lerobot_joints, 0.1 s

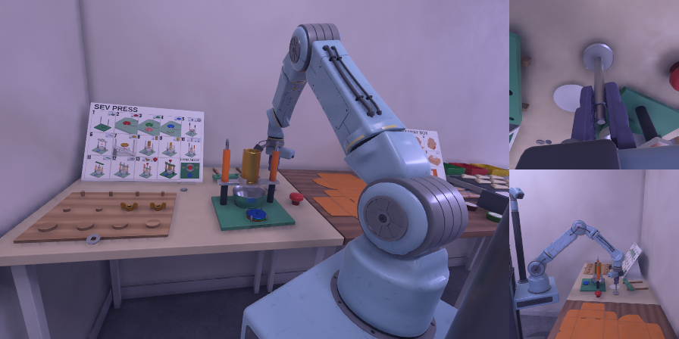R joints 12 44 -16 90 0 57 22, 585 -216 91, 0 0 -100, -94 -33 0, 11. Torso joints 450. Base. Camera -34 405 351, 72 -62 -30, -62 -77 10
{"j1.pos": 12.0, "j2.pos": 43.6, "j3.pos": -16.2, "j4.pos": 89.9, "j5.pos": -0.4, "j6.pos": 56.7, "j7.pos": 21.7, "grip.pos": 16, "t1.pos": 450.1, "forward.pos": 0.0, "left.pos": 0.0, "turn_left.pos": 0.0}

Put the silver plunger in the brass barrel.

{"j1.pos": 11.9, "j2.pos": 43.1, "j3.pos": -16.3, "j4.pos": 89.8, "j5.pos": -0.7, "j6.pos": 57.4, "j7.pos": 21.7, "grip.pos": 10, "t1.pos": 450.3, "forward.pos": 0.0, "left.pos": 0.1, "turn_left.pos": 0.0}
